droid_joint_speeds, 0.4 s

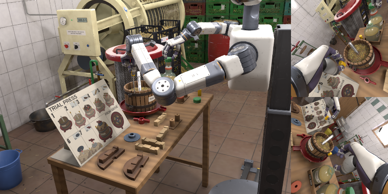R joints 89 74 -79 131 -116 52 -154, 508 -214 1088, 34 0 -94, 76 59 28, 32, tips 15 23 125, 24 70 125, 7 70 125, -10 40 66, -22 39 59. L joints 68 28 -45 90 69 -78 -2, 632 76 1081, 7 -9 -99, -65 75 -12, 11, tips 15 -32 125, 24 -59 126, 6 -57 125, -11 -43 56, -22 -42 51. Torso joints 699. Base. Camera 25 1417 1530, 35 -86 -38, -93 -35 -7

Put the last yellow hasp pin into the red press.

[0.00, 0.00, 0.00, 0.00, 0.00, 0.00, 0.00, 0.66, 0.000, 0.000, 0.000, 0.000, 0.000, 0.000, 0.000, 0.000, 0.000, 0.000, 0.000, 0.000, 0.000, 0.000, 0.000, 0.09, -0.16, -0.04, -0.33, -0.07, 0.06, -0.09, 1.00, 0.000, 0.000, 0.000, 0.000, 0.000, 0.000, 0.000, 0.000, 0.000, 0.000, 0.000, 0.000, 0.000, 0.000, 0.000, 0.000, 0.000, 0.000, 0.000]
